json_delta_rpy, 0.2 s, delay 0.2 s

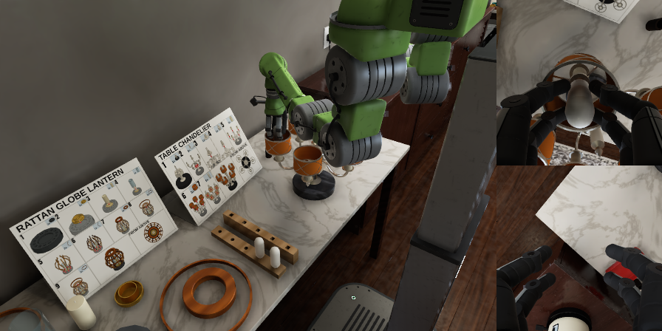R 335 -560 346, -1 1 -100, 70 71 0, 60, tips 19 -38 147, 18 38 147, -18 38 146, -18 -38 147. L 496 -69 261, -2 -1 -100, 38 -93 0, 20, tips 18 18 147, 18 -18 146, -18 -18 147, -18 18 146. Base. Camera -182 807 923, 56 -59 -58, -76 -65 -8

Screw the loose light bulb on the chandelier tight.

{"right": {"grip": 0.48}, "left": {"position": {"x": -0.1, "y": 0.2, "z": 0.5}, "rotation": {"roll": 0.0, "pitch": 0.4, "yaw": 21.7}, "grip": 0.13, "thumb": {"thumb_x": 0.0, "thumb_y": -2.8, "thumb_z": 0.1}, "index": {"index_x": 0.0, "index_y": 3.0, "index_z": -0.1}, "middle": {"middle_x": 0.0, "middle_y": 3.1, "middle_z": 0.0}, "ring": {"ring_x": 0.0, "ring_y": -2.7, "ring_z": 0.1}}}
